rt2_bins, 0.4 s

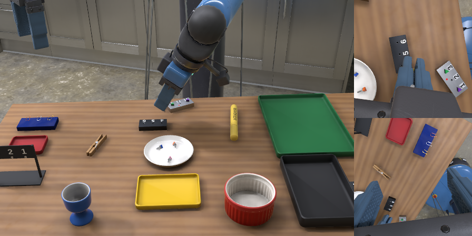R 622 -110 232, 7 1 -100, -53 -85 -5, 94. L 517 131 60, 2 -47 -88, -100 -4 0, 6. Camera 1246 491 547, -76 -34 -55, -39 92 -3

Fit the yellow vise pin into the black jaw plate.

0 128 128 128 128 128 128 0 140 127 118 129 128 129 255
